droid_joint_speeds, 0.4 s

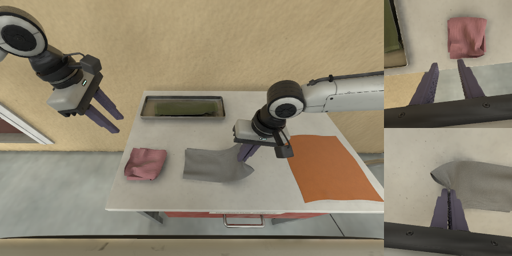R joints 103 46 -118 121 89 -66 -101, 376 -171 869, 1 6 -100, 9 99 6, 3. L joints 95 61 -88 114 97 -84 -38, 435 233 982, 9 -18 -98, -100 0 -9, 39. Torso joints 365. Base. Head 0 52. Camera 145 0 1327, 62 0 -79, 0 -100 0

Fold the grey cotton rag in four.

[0.09, -0.35, 0.12, -0.10, 0.17, -0.24, 0.21, 1.00, 0.00, 0.00, 0.00, 0.00, 0.00, 0.00, 0.00, 0.69, 0.000, 0.000, 0.000, 0.000, 0.00, 0.00]
